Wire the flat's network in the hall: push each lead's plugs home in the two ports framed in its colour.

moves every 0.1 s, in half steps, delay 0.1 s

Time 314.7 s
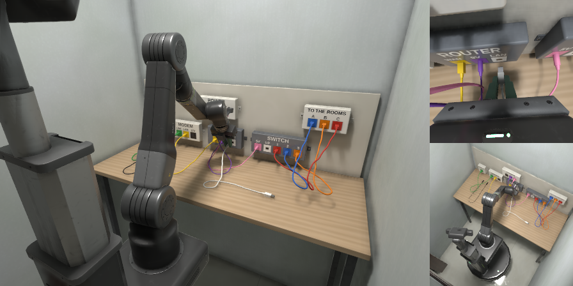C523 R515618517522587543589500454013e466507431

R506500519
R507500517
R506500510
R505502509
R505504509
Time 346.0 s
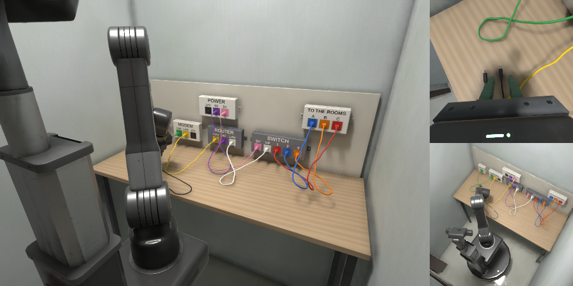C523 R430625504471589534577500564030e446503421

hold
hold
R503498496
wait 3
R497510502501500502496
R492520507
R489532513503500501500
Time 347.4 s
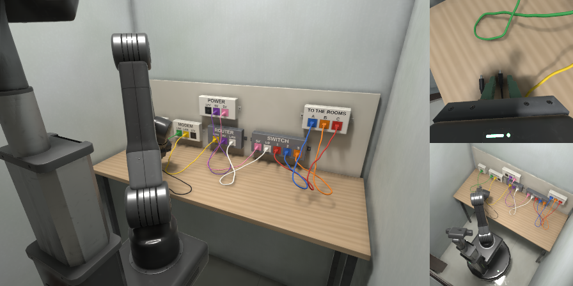C523 R427636507470588536577500564026e443507433

R501506497
hold
hold
R502498499500500500474
hold
hold
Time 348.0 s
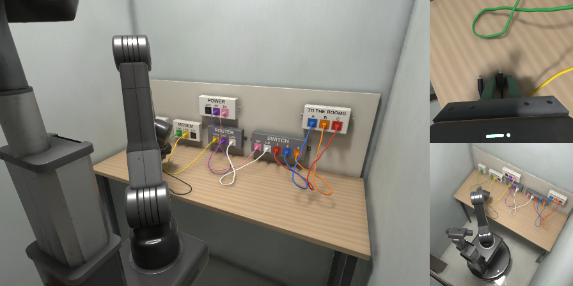C523 R427637507470588536577500564025e443508434

hold
hold
hold
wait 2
R503482494
R507462492
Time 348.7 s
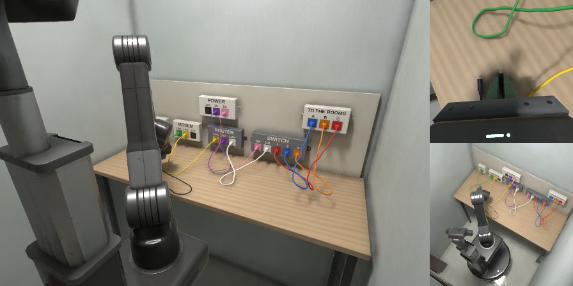C523 R427636507470588536577500564010e443507432

R513436490500506500500
R520416491500514500500
R530406497502530499500
R541408504503546501500
R548420516501556502500
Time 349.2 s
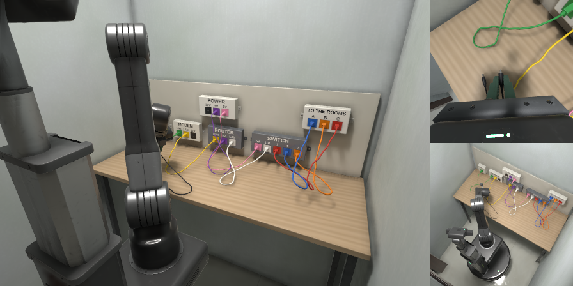C523 R434614506479588542589500545010e447500412

R553440530500560500500
R556472551500562500500
R559504568502562499500
R560522579502562499500
R561526580502562499500
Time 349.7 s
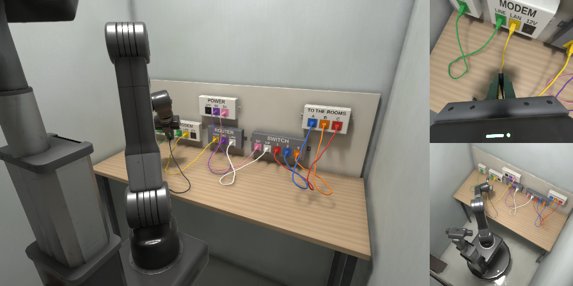C523 R450608521505588547599500489010e447502419

R561530580502556499500
R555534577503546501500
R545534569503528501500
R533530555500514500500
R522518536
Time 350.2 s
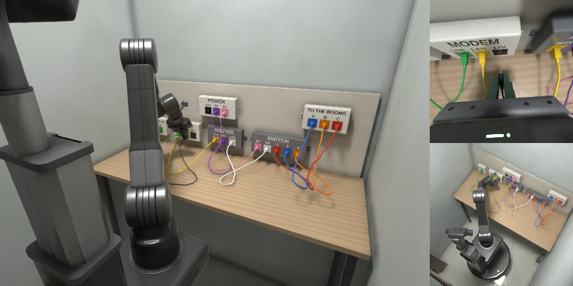C523 R463617541522588542589500455010e446511442

R513506518
R506500506
hold
hold
hold
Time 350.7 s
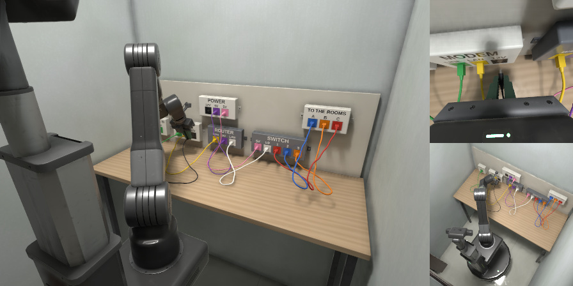C523 R465618544522588542589500455010e446513445

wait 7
R503496505
R506496515
R509498516
R507498512
R507502508
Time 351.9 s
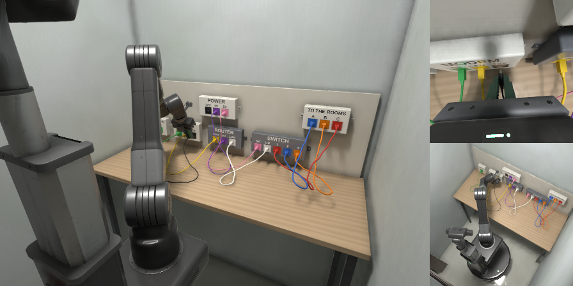C523 R466618547522588542589500454010e447514447

R507504508
R504500507
R504496507
R509496516
R514496524
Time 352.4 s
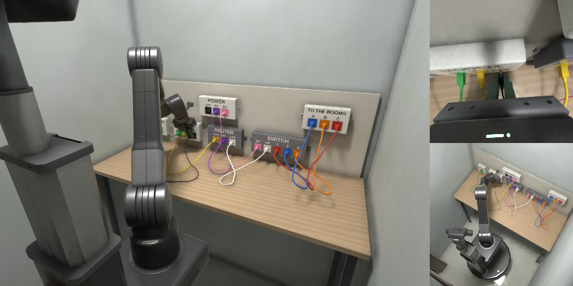C523 R467618549522588541589500454010e447516449

R513496523
R508498514
R502498503
R498498497
R497498495
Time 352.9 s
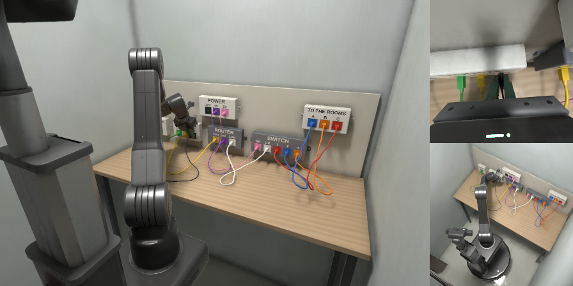C523 R468618551522588542589500454010e447516450

R499498494
hold
hold
R499498494500500500514
hold
hold
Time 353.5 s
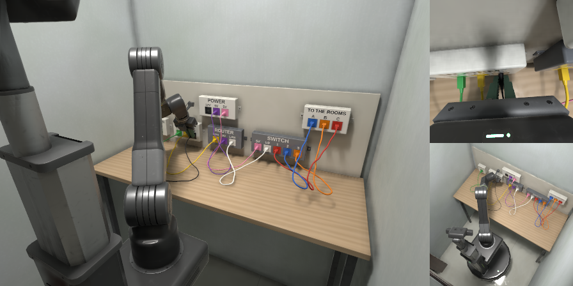C523 R468618551522588543589500455010e447516449

hold
hold
hold
R502498499
hold
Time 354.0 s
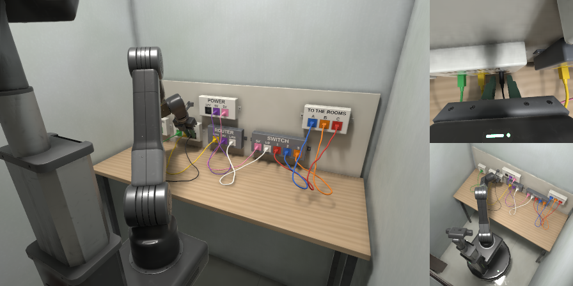C523 R467618550522588543589500455024e447516449

hold
hold
R496486489
R489472476500498500506
R476462456501492502500
R463464438500482500500
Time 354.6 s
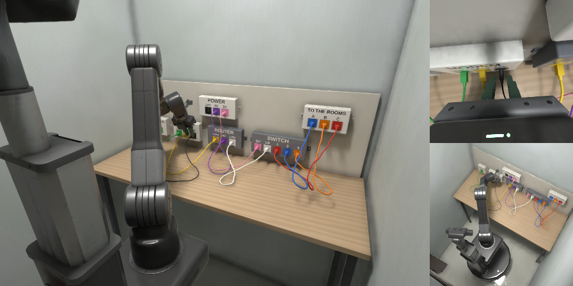C523 R465613545520588543590500457024e447512443

R447478422500464500500
R435498408498448501500
R429510402498440501500
R428514400496438500500
R426514401496438500500
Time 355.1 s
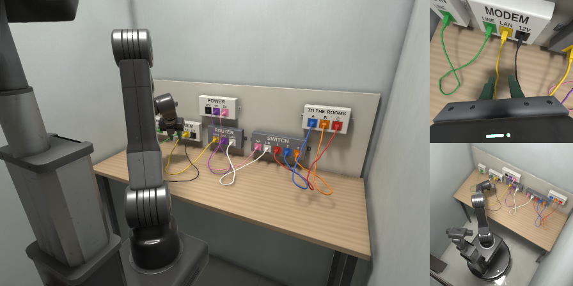C523 R447613521499588547600499503030e446503422

R426512404498438501500
R424514405498436501500
R426516409496438500500
R436526426497448499500
R447536450497462499500
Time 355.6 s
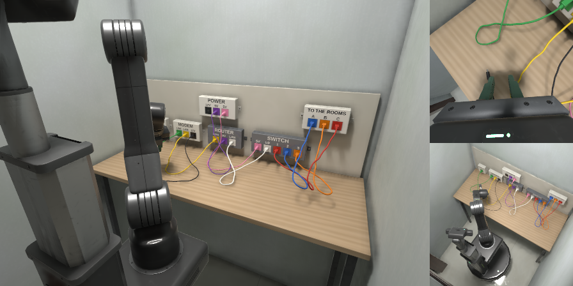C523 R427618496475589538583499556030e447500409

R467538477498478501500
R485532497
R497518502498498501500
hold
hold
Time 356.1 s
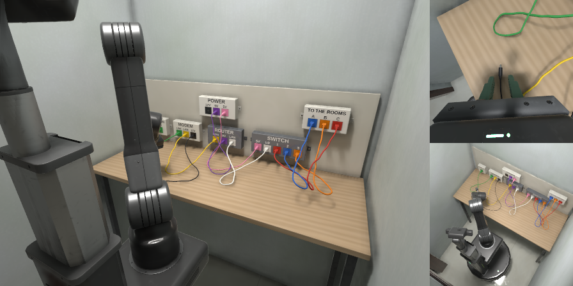C523 R422624494471590534577500564030e444501414

hold
R500500500
R497504502500502500496
R492514507503506501500
R490526510504510503500
R486534515504512503500
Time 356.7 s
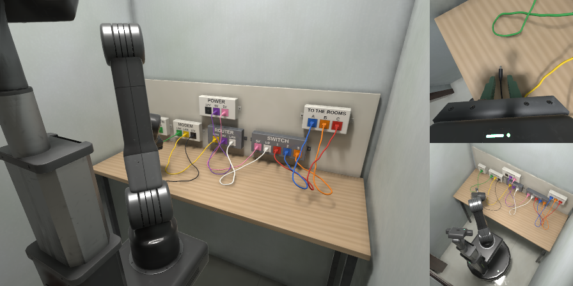C523 R420628496472589537579500561026e442502417

R485538513503510501500
R491534508501506502500
R498526501501504502500
R502520499
R501512497
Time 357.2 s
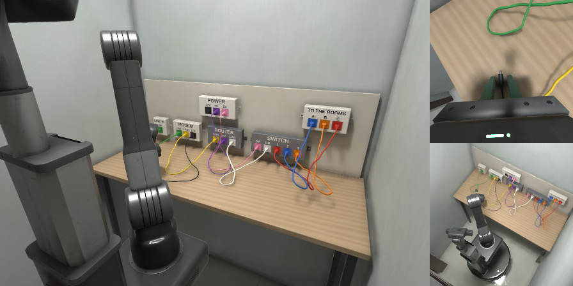C523 R418636498474588539583500556026e438505426

hold
hold
R502498499500500500474
hold
hold
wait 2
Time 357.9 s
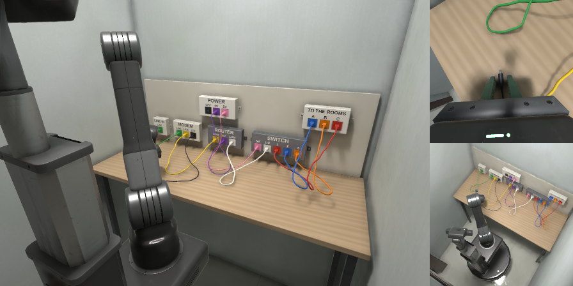C523 R418637498474588539583500556011e437505427

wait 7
R502500499
hold
hold
R503482498
R506462494
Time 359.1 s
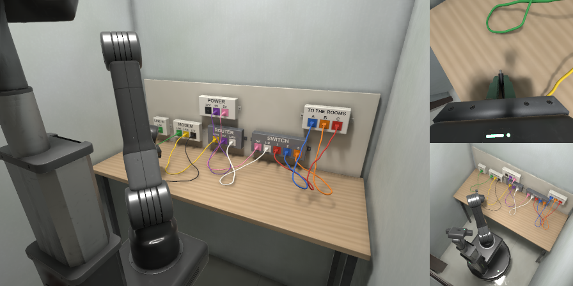C523 R418637498474588539583500556011e438505425

R513434490500502500500
R520410491500508500500
R530394497498518501500
R539388504498528501500
R548386508500536500500
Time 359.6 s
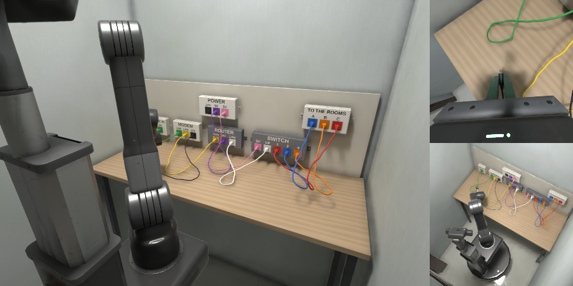C523 R424614496477588541588501548011e448499403

R556388510502540499500
R570396514503542498500
R584408515502542499500
R593414514500542500500
R597420517502540499500
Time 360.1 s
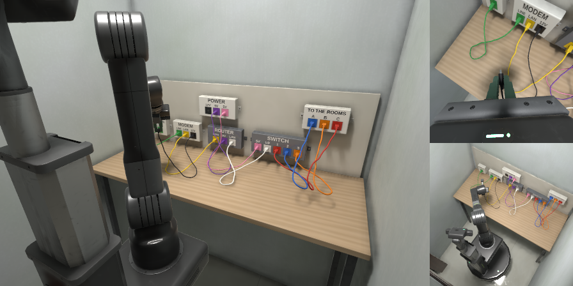C523 R443585500494588547599500511011e454498387

R596434528502540499500
R595454543500540500500
R594484564499540498500
R592506582501540497500
R586520587502536499500
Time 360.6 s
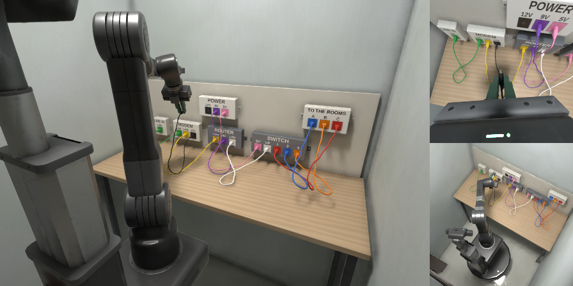C523 R469572511513588546596500472011e452498399

R577528583502528499500
R557532573502518499500
R538530559500508500500
R523520540500502500500
R512510521
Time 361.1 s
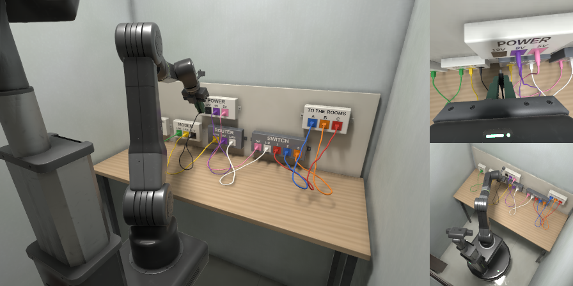C523 R486579531522588542589500454011e454502420

R504502507
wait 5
R499500498
hold
R499498498
hold
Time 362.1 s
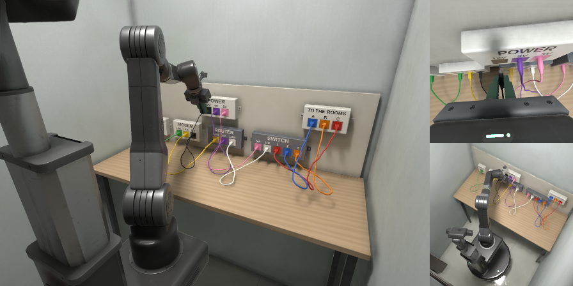C523 R486580533522588543589500455011e454503422

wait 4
R506500506
R509500516
R509500516
R506498510
R507500508
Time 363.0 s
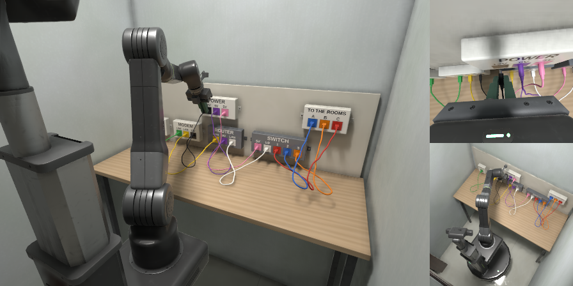C523 R488580536522588543589500455011e455504425

R507504508
R506502506
R504500507
R510500517
R515500526
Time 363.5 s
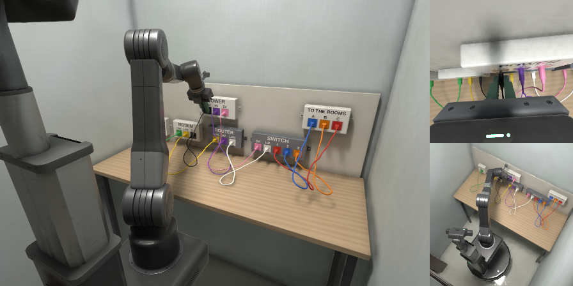C523 R489581538522588542589500454011e455505428

R514500524
R509500516
R503500505
R499500498
R500500496
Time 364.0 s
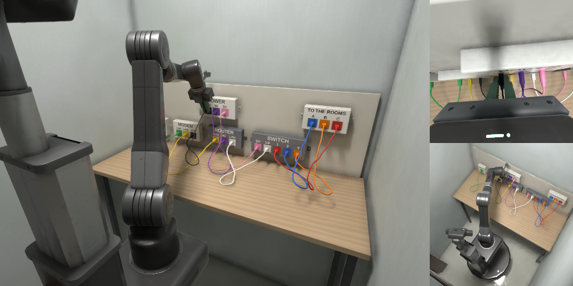C523 R490581539522588542589500455011e456505428

R500500496
hold
hold
R500500496500500500513
hold
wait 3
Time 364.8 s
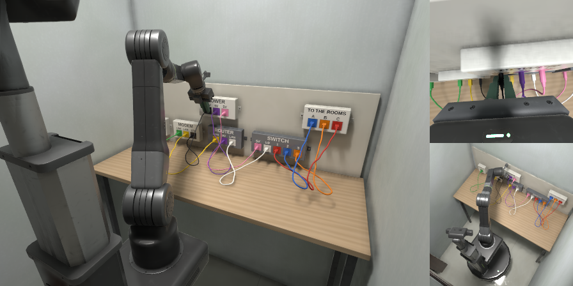C523 R490581539522588543589500455014e455505428

hold
hold
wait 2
R497486490
R491474480500500500516
R482462464
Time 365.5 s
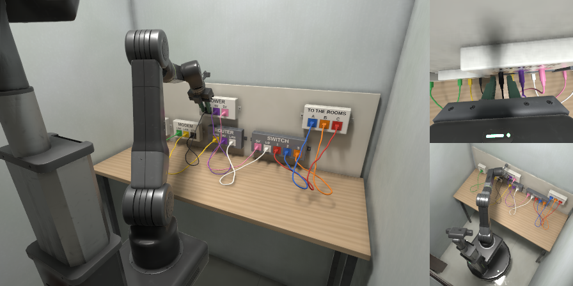C523 R489579538522588543589500455024e455504425

R475458447
R464464428
R455476413
R452486403
R451488401498500501500
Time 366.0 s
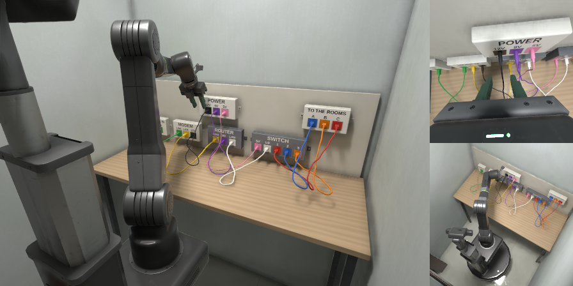C523 R479571520522588543589500455040e453499403

R452490403
R455492408
R464492428
R478496453
R490498478
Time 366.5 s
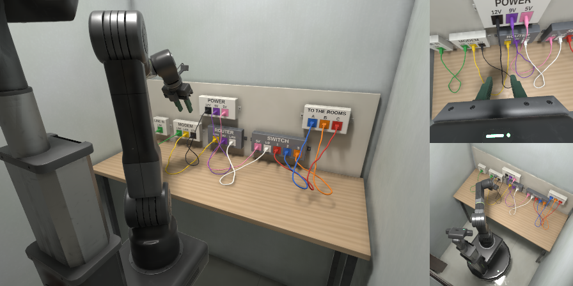C523 R468568496522588543589500455040e454498381

R497500495
hold
hold
hold
hold
hold
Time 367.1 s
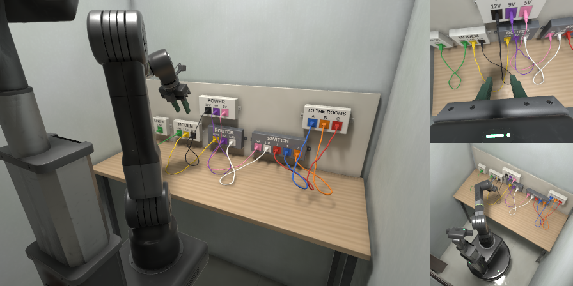C523 R467568495521588542589500455040e455498380

R501498502
hold
hold
hold
hold
hold
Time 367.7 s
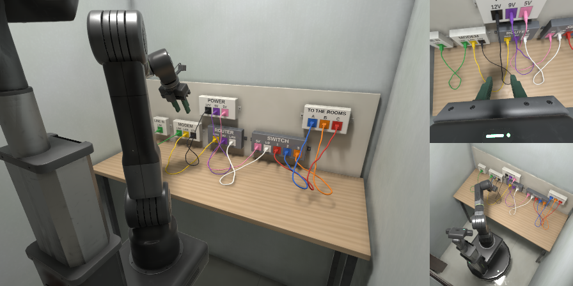C523 R467568495521588542589500455040e455498381

hold
hold
hold
hold
hold
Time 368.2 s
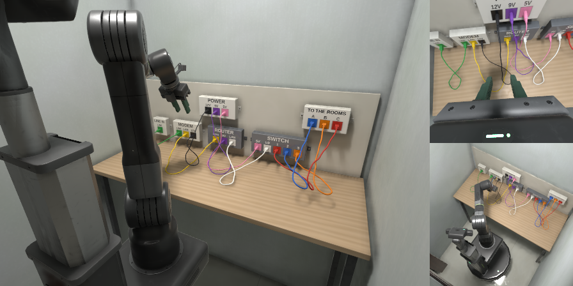C523 R467568495521588542589500455040e455498381

done
